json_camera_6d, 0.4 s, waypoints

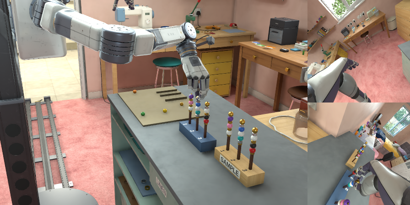R 158 -24 1183, 2 93 38, 36 35 -86, 6, tips 15 35 124, 24 53 124, 6 59 126, -10 42 57, -22 41 52. L -164 -511 1835, 0 93 37, -79 22 -57, 96, tips 15 12 123, 21 -106 124, 4 -106 125, -13 -107 122, -28 -104 102. Base. Camera 591, 0 -93 -37
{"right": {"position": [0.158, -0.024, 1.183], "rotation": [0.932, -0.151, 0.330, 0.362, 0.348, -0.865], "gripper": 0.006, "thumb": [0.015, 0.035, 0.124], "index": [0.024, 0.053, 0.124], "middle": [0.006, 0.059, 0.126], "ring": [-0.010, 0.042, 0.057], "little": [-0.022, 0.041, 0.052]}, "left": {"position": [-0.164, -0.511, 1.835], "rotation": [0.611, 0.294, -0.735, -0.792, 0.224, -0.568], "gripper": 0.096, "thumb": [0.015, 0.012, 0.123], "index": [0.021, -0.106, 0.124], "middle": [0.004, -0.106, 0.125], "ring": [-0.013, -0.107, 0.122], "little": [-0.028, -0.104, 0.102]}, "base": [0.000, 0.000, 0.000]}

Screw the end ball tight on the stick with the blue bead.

{"right": {"position": [0.157, -0.024, 1.183], "rotation": [0.964, -0.100, 0.247, 0.267, 0.360, -0.894], "gripper": 0.006, "thumb": [0.015, 0.034, 0.124], "index": [0.023, 0.055, 0.124], "middle": [0.006, 0.060, 0.125], "ring": [-0.010, 0.042, 0.057], "little": [-0.021, 0.040, 0.052]}, "left": {"position": [-0.164, -0.511, 1.834], "rotation": [0.610, 0.294, -0.736, -0.792, 0.224, -0.568], "gripper": 0.096, "thumb": [0.015, 0.012, 0.123], "index": [0.021, -0.106, 0.124], "middle": [0.004, -0.106, 0.125], "ring": [-0.013, -0.107, 0.122], "little": [-0.028, -0.104, 0.102]}, "base": [0.000, 0.000, 0.000]}
